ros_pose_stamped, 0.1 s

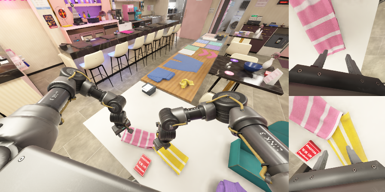R 359 -28 91, 0 0 -100, 72 -70 0, 58. L 380 240 83, 0 0 -100, -82 57 0, 57. Base. Head 15 45. Camera 129 20 753, 68 19 -71, 26 -97 0
right_pose: {position: {x: 0.3589, y: -0.0278, z: 0.0909}, orientation: {x: -0.921, y: -0.390, z: 0.000, w: 0.002}}
right_gripper: {position: 0.0582}
left_pose: {position: {x: 0.3803, y: 0.2403, z: 0.0832}, orientation: {x: -0.466, y: 0.885, z: 0.001, w: 0.001}}
left_gripper: {position: 0.0570}
base: {forward: 0.0000, left: 0.0000, turn_left: 0.000}
head: {pan: 0.264, tilt: 0.785}

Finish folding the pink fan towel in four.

right_pose: {position: {x: 0.3531, y: -0.0456, z: 0.0918}, orientation: {x: -0.948, y: -0.318, z: 0.000, w: 0.002}}
right_gripper: {position: 0.0552}
left_pose: {position: {x: 0.3816, y: 0.2396, z: 0.0839}, orientation: {x: -0.413, y: 0.911, z: 0.002, w: 0.001}}
left_gripper: {position: 0.0564}
base: {forward: -0.0002, left: 0.0000, turn_left: 0.000}
